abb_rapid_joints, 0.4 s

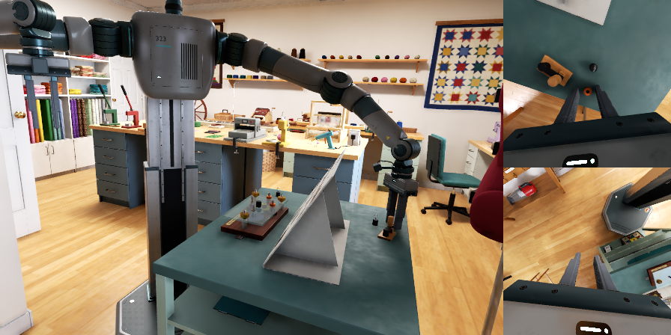R joints 70 76 -67 136 -91 95 -133, 403 -378 337, 0 0 -100, -20 98 0, 33. L joints 66 50 -112 38 -65 53 -123, 599 658 18, 0 0 -100, -96 27 0, 40. Torso joints 925. Base. Camera 1350 -190 442, -90 37 -24, 37 93 4
T_ROB_R: MoveAbsJ [69.7,76.2,-67.5,136.2,-91.4,95.4,-132.6], vmax, fine, tool0;
T_ROB_R: g_MoveTo 32.6;
T_ROB_L: MoveAbsJ [66.1,50.0,-112.3,38.2,-65.0,53.4,-122.7], vmax, fine, tool0;
T_ROB_L: g_MoveTo 39.6;
Set_torso [925.2];
Set_base [0.0,0.0,0.0];

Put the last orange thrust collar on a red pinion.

T_ROB_L: MoveAbsJ [65.5,49.5,-111.9,37.1,-64.7,53.4,-123.3], vmax, fine, tool0;
T_ROB_L: g_MoveTo 0.0;
